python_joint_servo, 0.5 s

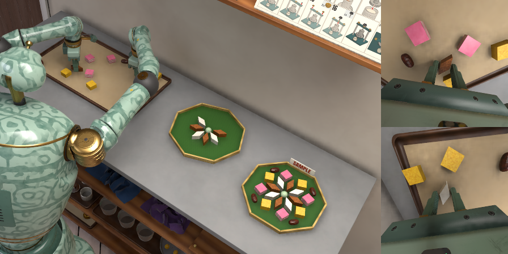R joints 122 22 -106 54 -108 106 97, 706 -209 29, -1 0 -100, -98 18 1, 31. L joints 114 10 -87 61 130 -118 24, 664 68 29, -1 2 -100, -91 -41 0, 31. Torso joints 121. Base. Camera -694 -738 1377, 66 13 -74, 28 -96 8
right.servo_j([2.132, 0.377, -1.845, 0.941, -1.890, 1.849, 1.701])
right.gripper.move(0.031)
left.servo_j([1.990, 0.179, -1.513, 1.061, 2.269, -2.055, 0.423])
left.gripper.move(0.031)
torso.move(0.121)
base.move(0.000, 0.000, 0.000)

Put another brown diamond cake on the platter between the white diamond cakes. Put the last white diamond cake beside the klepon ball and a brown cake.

right.servo_j([2.123, 0.383, -1.840, 0.957, -1.894, 1.833, 1.719])
right.gripper.move(0.028)
left.servo_j([1.981, 0.182, -1.512, 1.072, 2.248, -2.039, 0.420])
left.gripper.move(0.028)
